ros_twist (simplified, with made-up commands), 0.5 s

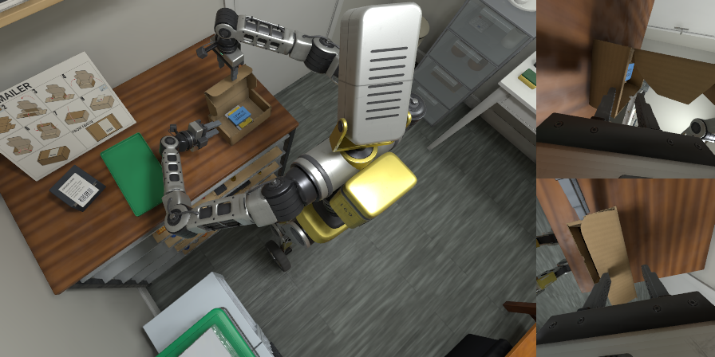R 552 63 1104, 10 1 -99, 99 11 10, 55. L 472 185 947, 10 -91 -41, 4 -41 91, 35. Base. Camera -73 398 1921, 25 -24 -94, -59 -80 5

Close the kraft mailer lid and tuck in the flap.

right_twist: {linear: {x: 0.000, y: 0.000, z: -0.011}, angular: {x: 0.00, y: 0.00, z: 0.00}}
right_gripper: {position: 0.055}
left_twist: {linear: {x: -0.002, y: 0.000, z: -0.048}, angular: {x: 0.00, y: 0.00, z: 0.00}}
left_gripper: {position: 0.030}
cmd_vel: {linear: {x: 0.000, y: 0.000}, angular: {z: 0.000}}
